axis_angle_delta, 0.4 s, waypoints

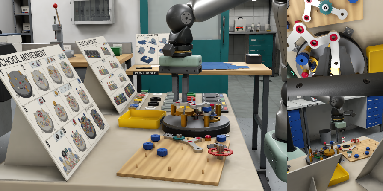R 438 283 113, 0 -1 -100, 97 -25 0, 13. Base. Camera 410 1383 337, 12 -97 -19, -99 -12 -2

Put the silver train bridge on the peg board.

position: 2.3 9.0 -3.1; rotation: 0.01 -0.03 -1.00 10.0; gripper: 0.0
base: 0.0 0.0 0.0
